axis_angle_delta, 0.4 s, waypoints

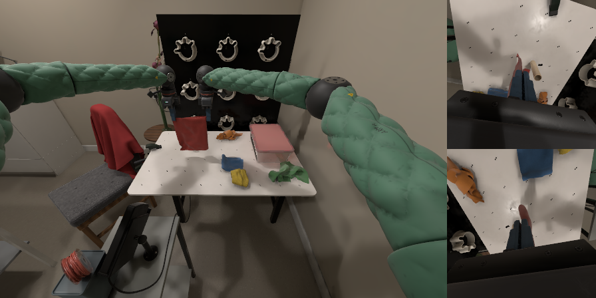R 934 112 254, 0 0 -100, -100 -3 0, 2. L 928 296 256, 0 -1 -100, 100 4 0, 2. Base. Head 2 36. Camera 155 7 637, 80 3 -60, 4 -100 0

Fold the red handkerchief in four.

right position: -0.4 -0.1 -0.8; rotation: -0.98 0.19 -0.12 0.1; gripper: 0.0
left position: -0.3 0.0 -0.7; rotation: 0.86 0.30 -0.42 0.4; gripper: 0.3
base: 0.0 0.0 0.0
head: -0.8 -0.9
